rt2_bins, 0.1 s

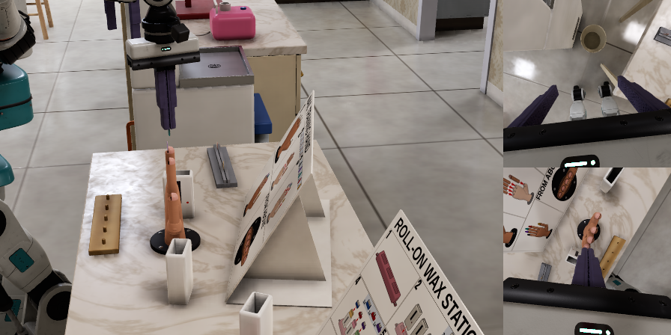R 204 -646 264, 1 0 -100, -97 25 -1, 0. L 440 -4 276, 0 0 -100, 0 -100 0, 128. Base. Camera -471 -1866 802, 53 74 -42, 81 -59 -1

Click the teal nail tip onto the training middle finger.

0 126 126 125 128 128 117 254 128 128 128 128 128 128 0 128 128 128
